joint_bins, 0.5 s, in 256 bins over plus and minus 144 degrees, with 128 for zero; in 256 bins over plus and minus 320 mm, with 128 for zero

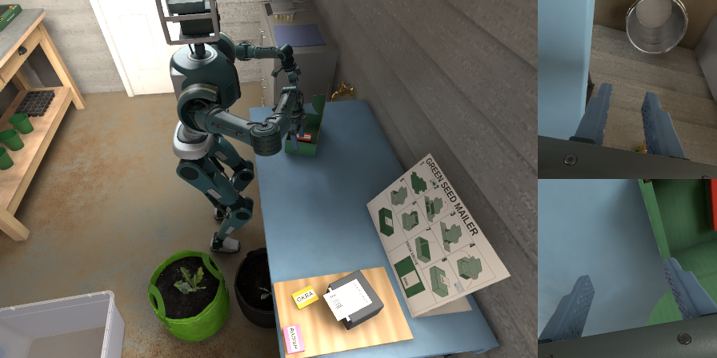R joints 107 46 -105 124 86 -84 100, 404 -172 121, 19 -9 -98, 38 93 -1, 68. L joints 32 57 -30 124 56 -98 51, 429 295 62, 31 3 -95, -12 99 -1, 30. Torso joints 389. Base. Camera 273 -1117 975, 1 65 -76, 100 -1 0

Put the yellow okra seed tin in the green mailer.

131 151 125 131 123 125 118 169 128 128 128 128 128 128 128 70 128 128 128 128
